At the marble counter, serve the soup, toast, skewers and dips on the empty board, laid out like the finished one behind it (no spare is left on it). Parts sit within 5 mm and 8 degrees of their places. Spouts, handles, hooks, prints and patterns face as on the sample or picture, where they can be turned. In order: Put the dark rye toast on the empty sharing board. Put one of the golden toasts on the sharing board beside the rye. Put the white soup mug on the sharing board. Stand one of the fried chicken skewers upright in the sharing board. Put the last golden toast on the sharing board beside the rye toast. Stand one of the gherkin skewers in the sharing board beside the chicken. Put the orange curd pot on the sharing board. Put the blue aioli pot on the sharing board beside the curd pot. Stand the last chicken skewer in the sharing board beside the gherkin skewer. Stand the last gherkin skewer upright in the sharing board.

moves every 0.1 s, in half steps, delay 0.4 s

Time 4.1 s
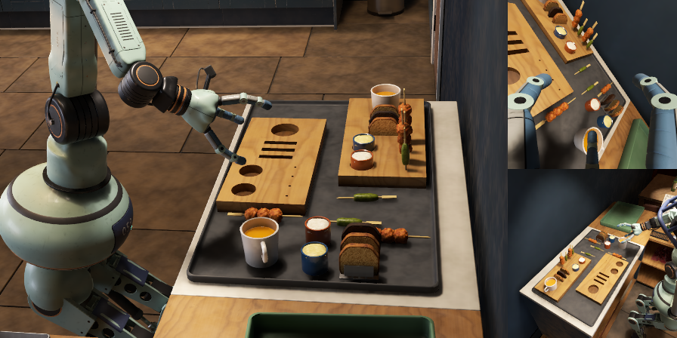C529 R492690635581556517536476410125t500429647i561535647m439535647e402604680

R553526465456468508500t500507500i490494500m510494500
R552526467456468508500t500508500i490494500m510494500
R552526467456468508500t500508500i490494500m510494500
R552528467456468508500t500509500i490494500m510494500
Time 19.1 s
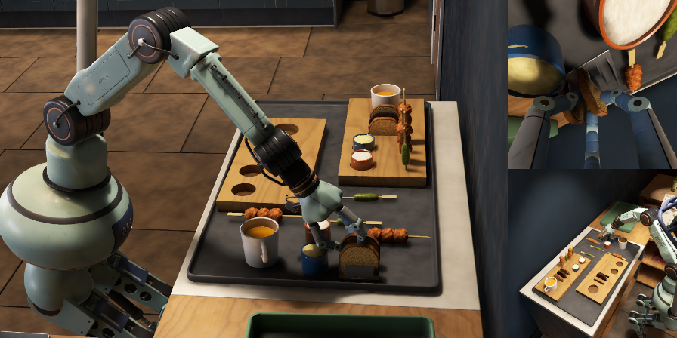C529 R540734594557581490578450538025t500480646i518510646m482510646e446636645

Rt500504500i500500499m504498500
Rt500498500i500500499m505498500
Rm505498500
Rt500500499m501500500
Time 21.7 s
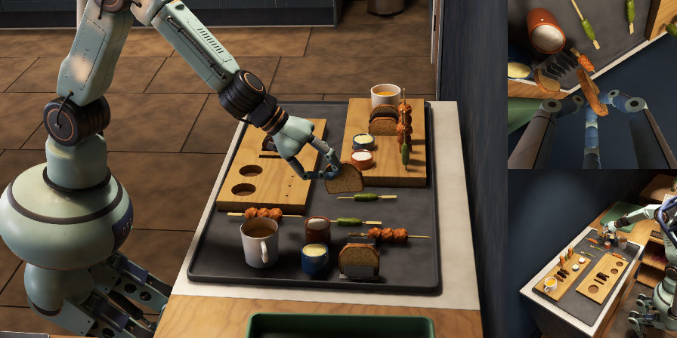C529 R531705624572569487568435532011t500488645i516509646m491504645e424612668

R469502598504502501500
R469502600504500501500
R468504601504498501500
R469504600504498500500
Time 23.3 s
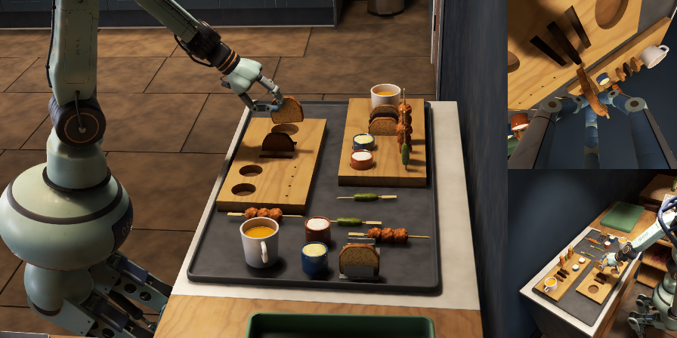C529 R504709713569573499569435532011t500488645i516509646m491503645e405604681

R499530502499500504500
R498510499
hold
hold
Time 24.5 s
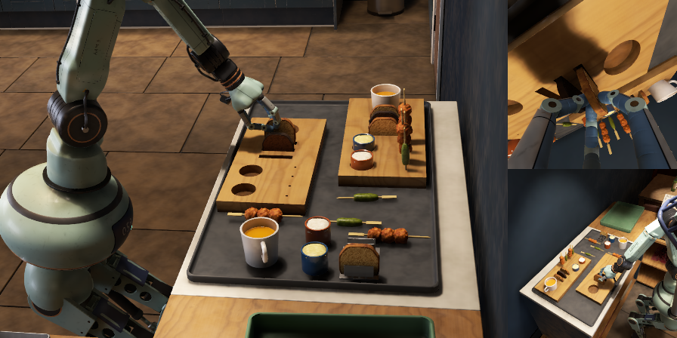C529 R501729720559581499576446537010t500488645i516509646m491503644e420609690

R500510500
hold
hold
Rt500502499i496497498m503501499
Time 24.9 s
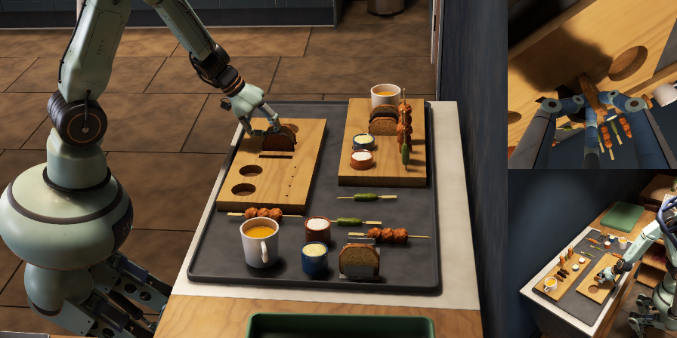C529 R502733720559581499575446537010t500488645i516509646m491503644e424611691

Rt500501500i499500500m501500500
Rt500498500i502501500m498501500
Rt500495500i503502500m496502500
Rt500492500i504502499m492505500
Rt500492501i504503500m492506502
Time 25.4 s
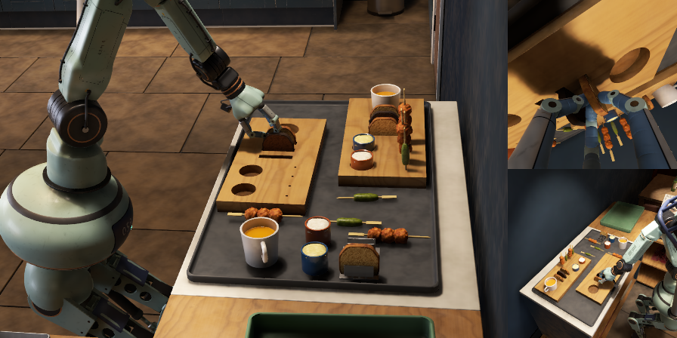C529 R502733720559581499575446537011t500488645i517509647m491503645e424611692

Ri501501500m493506502
Ri499499500
Ri498499500
hold
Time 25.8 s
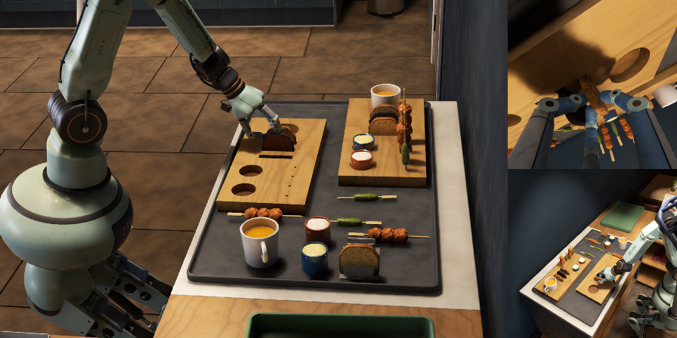C529 R502733720559581499575446537021t500482645i520511646m486506645e424611692

hold
R496486500
R492468499
R491460501
R491462501
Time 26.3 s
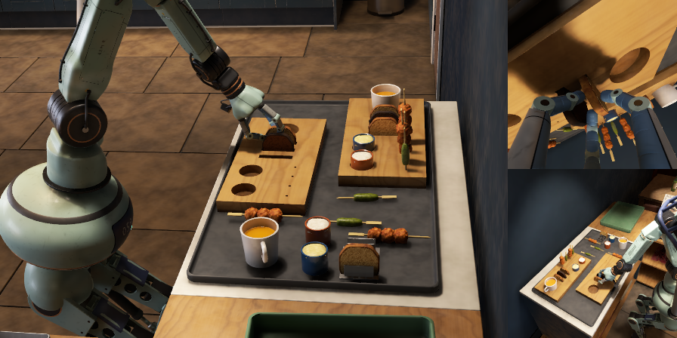C529 R502733720559581499575446537028t500478646i520511646m481511646e424611692

R496476500
hold
R500500500
hold
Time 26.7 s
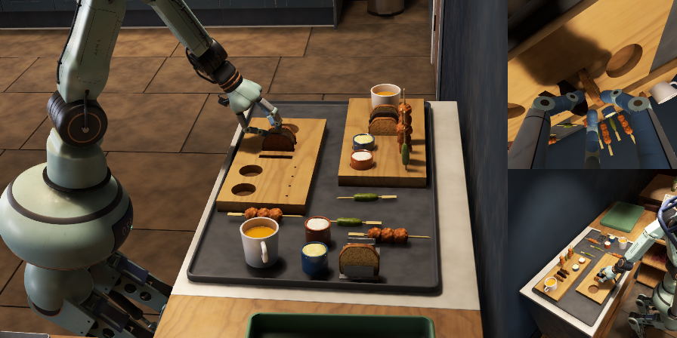C529 R500726720559581499575446537028t500478646i519511647m481511646e417608688

hold
hold
R501498498t500498500i501501500m498501500
R500484485506506496500t500486500i511507500m488507500
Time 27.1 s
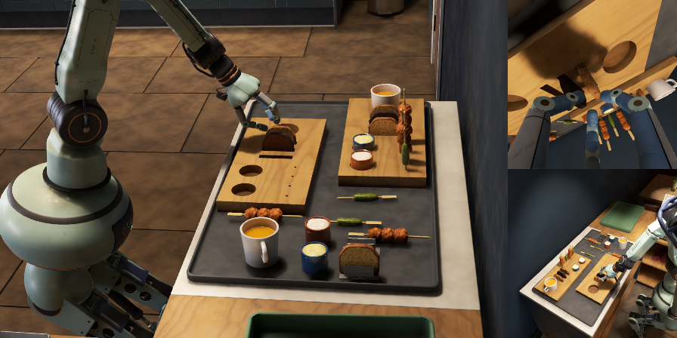C529 R499725720559581499576446537028t500478646i519511647m481511646e416608688

R497470464513514494500t500474500i522513500m478513500
R494470433520528493500t500466500i530517500m470518500
R493480411526538495500
R492488402530546499500
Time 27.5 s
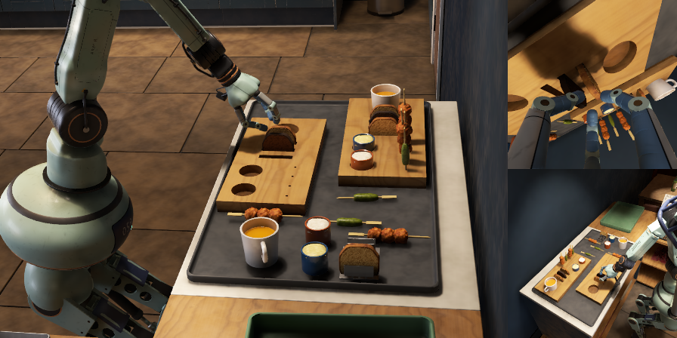C529 R499724720559581499576445536029t500477646i520512647m480511646e415607687

R494492403532548500500
R494496407532550500500m498501500
R494496413532550502500
R493496415532550500500
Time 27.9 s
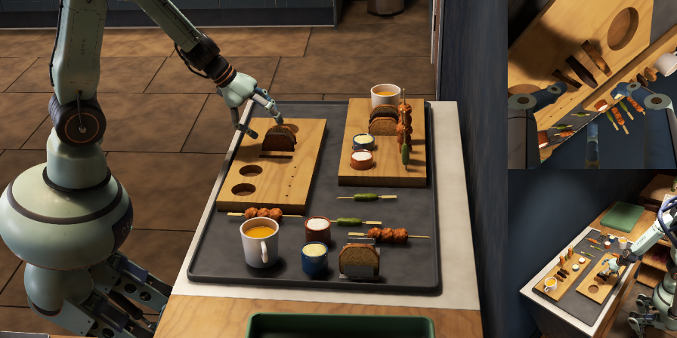C529 R498718701562579499579438503098t500442646i549528647m451529647e405604681

R494498418530548499500
R495498421531548497500
R494496422533548498500
R494496422533548498500
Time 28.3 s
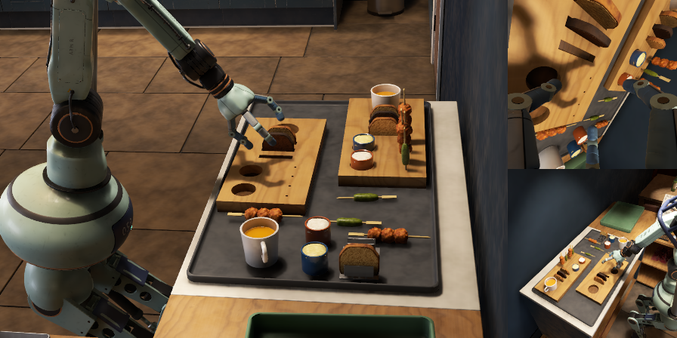C529 R497717683560580497574443464102t500441646i551529647m449530647e400603680

R494496422533548498500
R495496421531546497500
R496496419532546496500
R494496418534548496500
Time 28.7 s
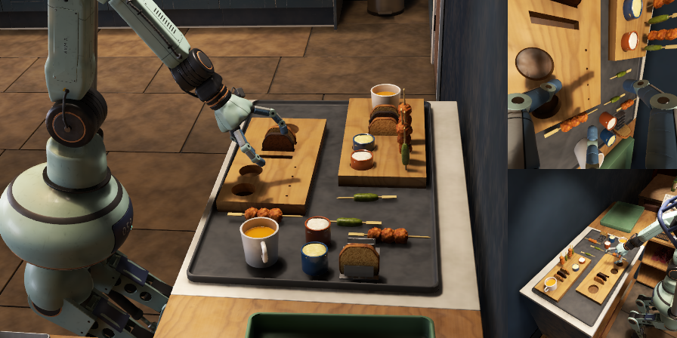C529 R496716665560580496553456427102t500441646i551529647m449530647e400603681

R496496414535548499500
R496496412533546504500
R496496408530546512500
R494496407523546522500
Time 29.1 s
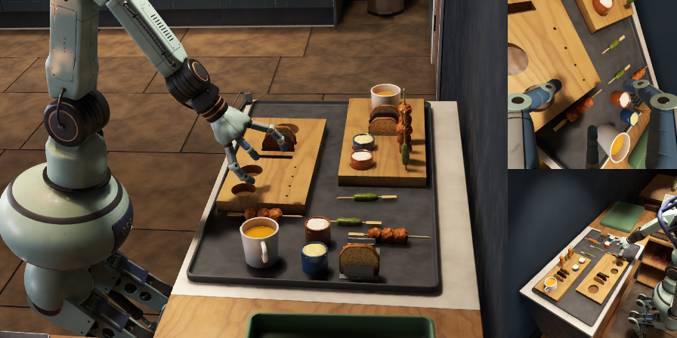C529 R495716647560580495522478405102t500441646i551529647m449530647e403604679

R496496403517546528500
R495500399508546529500
R496508403501544529500
R496522434498532521500
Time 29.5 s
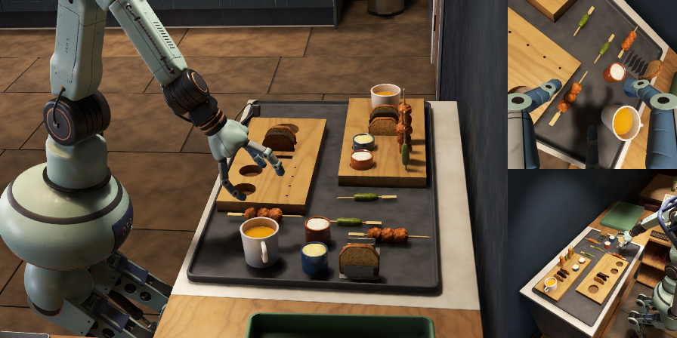C529 R493715627553584495488502401102t500441646i551529647m449530647e411606673

R498530462497518512500
R499520487
R501508498497502501500
hold
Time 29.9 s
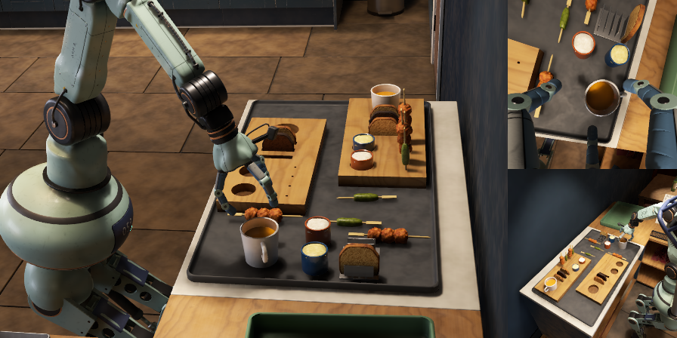C529 R492717605530594486454501411102t500441646i551529647m449530647e419611664

hold
R502510501
R502520501498500499500
R502528501
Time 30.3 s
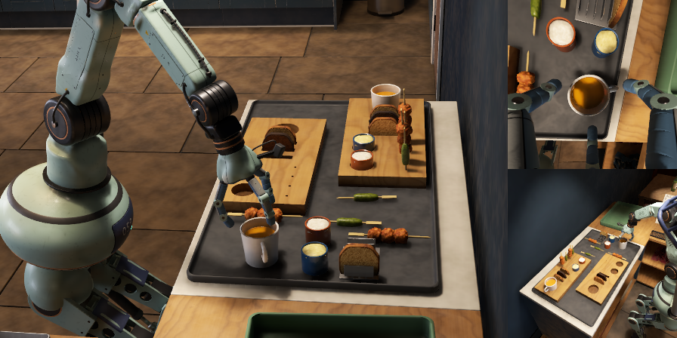C529 R491720603528595484451499413102t500441646i551529647m449530647e421612663

R501534503
R500536500
R500534500
R500530500
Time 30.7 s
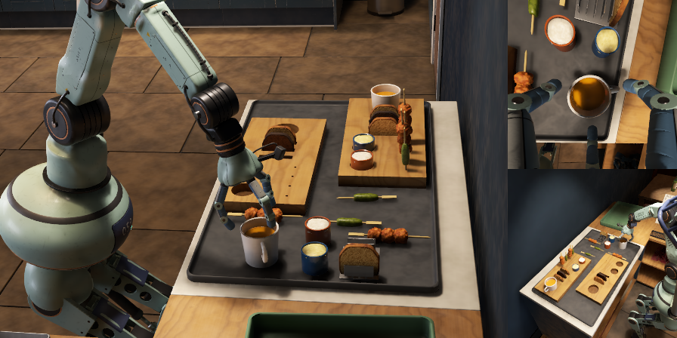C529 R492723603528594483451499413102t500441646i551529647m449530647e423613662

R500524500
R500514500
hold
hold
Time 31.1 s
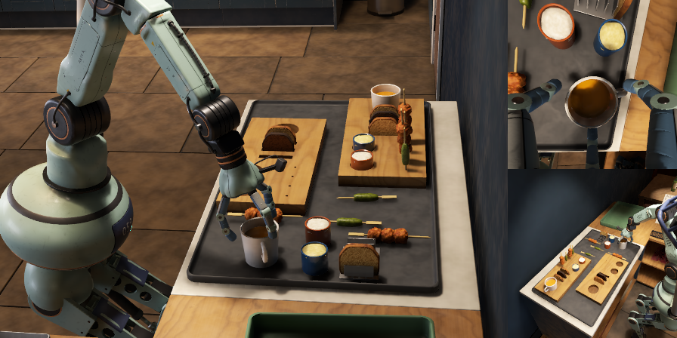C529 R492730603528595483451499413102t500441646i551529647m449530647e426615659

hold
Rt500506500i496498500m504497500
hold
Ri496497500
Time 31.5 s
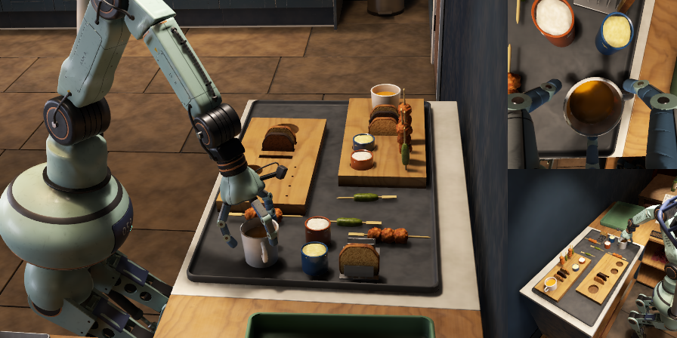C529 R492733603528594483451499413102t500441646i551529647m449530647e427616659

Ri496497500m504498500
Ri496497500m504498500
Rt500496500i495498500m504498500
Ri495498500m504498500
Ri495498500m504498500
Ri496497500m504498500
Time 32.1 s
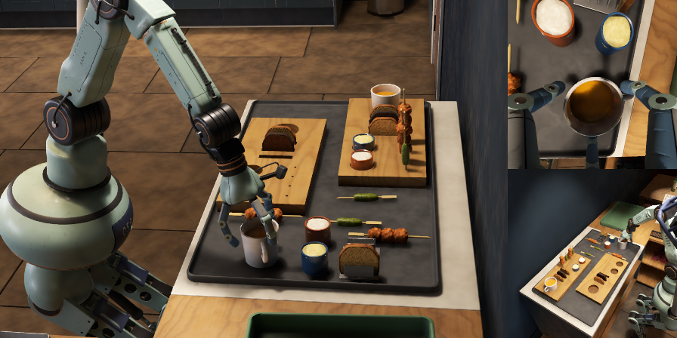C529 R492733603528594483451499413090t500447646i546526647m453527647e427616659

Ri501500500m504498500
Ri501500500m504498500
Rt500502500i499500500m501500500
Rt500507500i492496499m506496499
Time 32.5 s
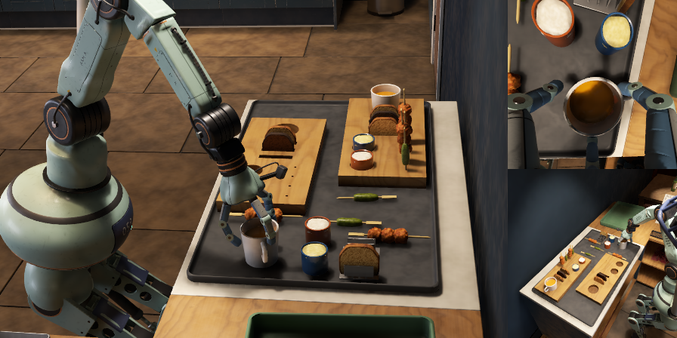C529 R492733603528594483451499413087t500443646i542525647m458524647e427616659

R500500500t500514499i484491497m514492497
Rt500519498i476486494m522487494
Rt500516498i477487494m523488494
hold
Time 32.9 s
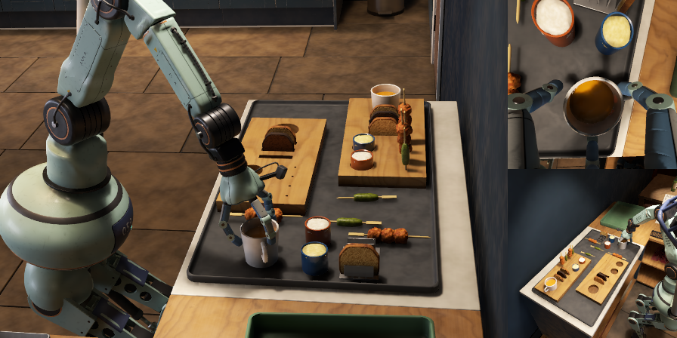C529 R492733603528594483451499413084t500445646i542524647m460523647e427616659

hold
hold
hold
hold
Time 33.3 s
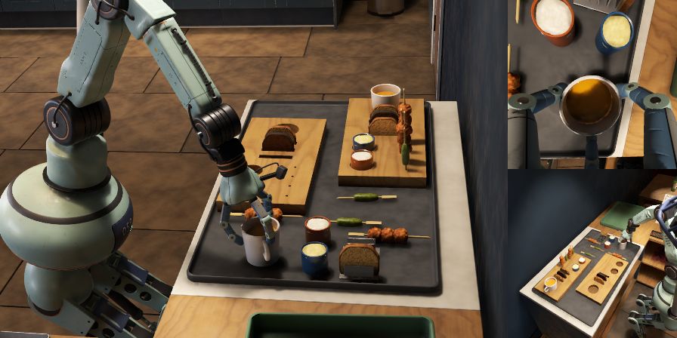C529 R492733603528594483451499413073t500452646i539521646m463520646e427616658

R499498502
R500486500
R500470500
R499452502500496500500
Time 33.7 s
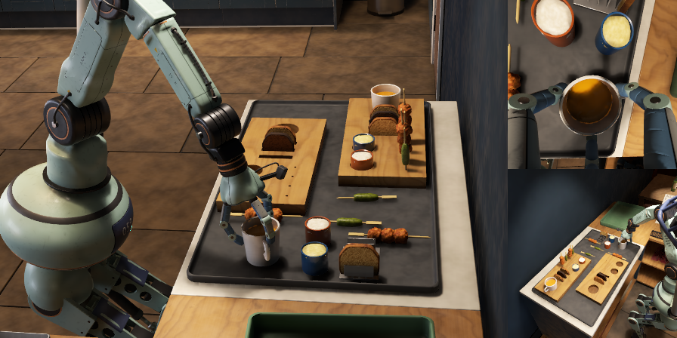C529 R492733603528594483451499413073t500452646i539521646m463520646e427616658

R500438504500494500500
R502426512500486500500
R503420520500476500500
R504424538500468500500
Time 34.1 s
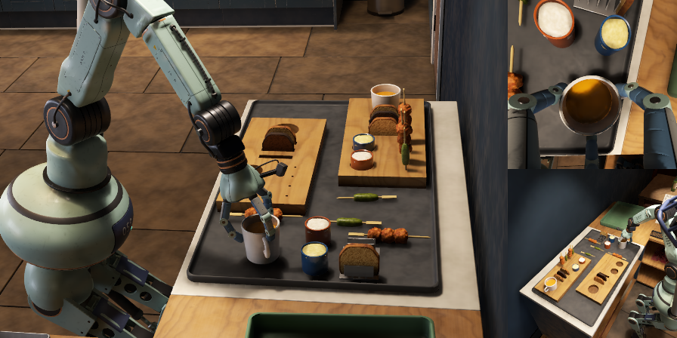C529 R492729603528595483452499412073t500452646i539521646m463520646e424614661

R508438555500466500500
R509456568500464500500i479490495
R510472573500462500500
R511482575500462500500
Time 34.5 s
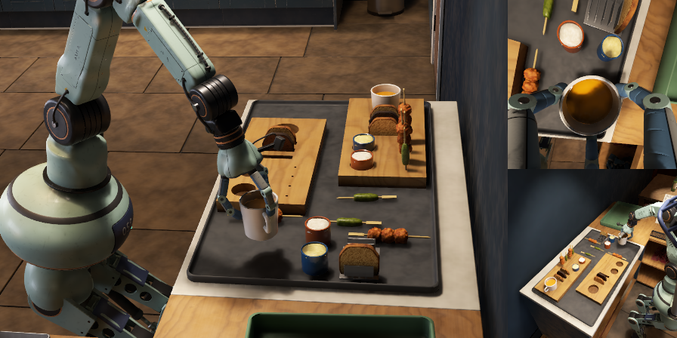C529 R492711609530595488468498405073t500452646i538521646m463520646e417609667

R510490573502462501500
R509494568502462501500
R510496566502462501500
R509496564502462501500
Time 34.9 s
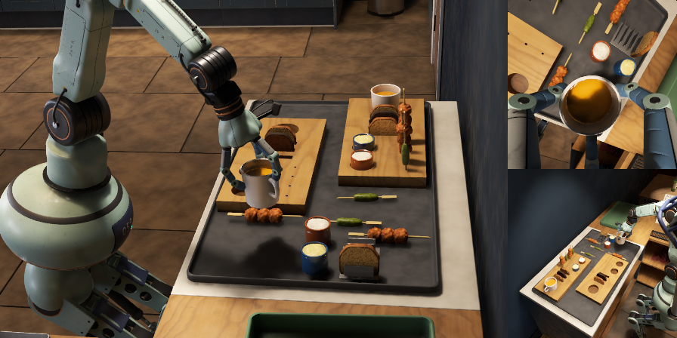C529 R494705622532595495492497400073t500452646i538521646m462520646e412607673

R507496563501462498500
R508498561501462498500
R508498561502462501500
R509498559502462501500
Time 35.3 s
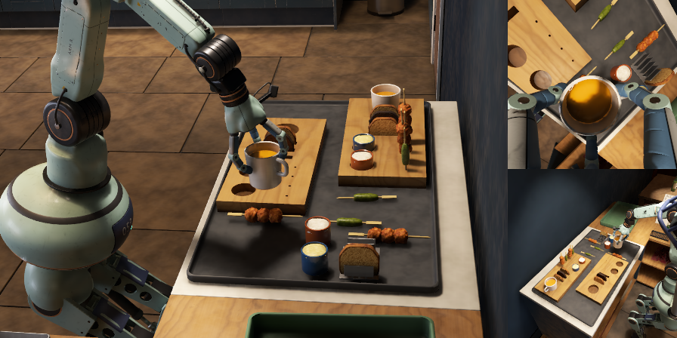C529 R497704638531595504521498402073t500452646i538521646m462520646e410606676

R509498559500462500500
R509498559500462500500
R509498559502462501500
R509496558502462501500
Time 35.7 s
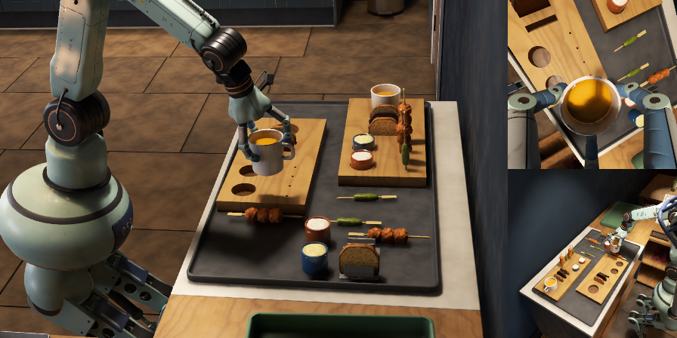C529 R498704652529595513548498412073t500452646i538521646m462520646e410606677

R509496558500462500500
R507498557500462500500
R509498559502462501500
R509496558502462501500
